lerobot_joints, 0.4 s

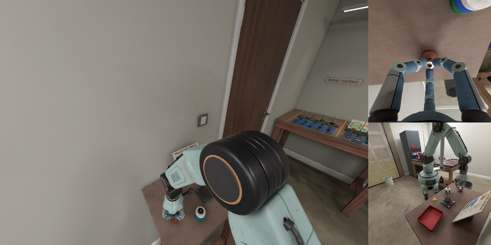R joints -29 29 110 -6 35 -140, 395 228 37, 0 0 -100, -99 11 0, 15, tips 0 -16 146, 13 8 146, -13 8 146. Torso joints 282. Base. Camera 64 204 702, 89 -6 -45, -7 -100 0
{"j1.pos": -29.0, "j2.pos": 28.8, "j3.pos": 109.8, "j4.pos": -6.4, "j5.pos": 34.8, "j6.pos": -139.8, "grip.pos": 11, "thumb_x.pos": 0.0, "thumb_y.pos": -15.7, "thumb_z.pos": 146.4, "index_x.pos": 13.3, "index_y.pos": 7.9, "index_z.pos": 145.8, "middle_x.pos": -13.2, "middle_y.pos": 7.8, "middle_z.pos": 146.1, "t1.pos": 281.6, "forward.pos": 0.0, "left.pos": 0.0, "turn_left.pos": 0.0}

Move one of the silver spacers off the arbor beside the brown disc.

{"j1.pos": -28.8, "j2.pos": 30.1, "j3.pos": 109.9, "j4.pos": -6.6, "j5.pos": 33.3, "j6.pos": -139.6, "grip.pos": 0, "thumb_x.pos": 0.0, "thumb_y.pos": -7.8, "thumb_z.pos": 142.9, "index_x.pos": 4.1, "index_y.pos": 2.4, "index_z.pos": 141.1, "middle_x.pos": -3.1, "middle_y.pos": 2.1, "middle_z.pos": 140.8, "t1.pos": 281.6, "forward.pos": -0.3, "left.pos": 0.1, "turn_left.pos": 0.0}
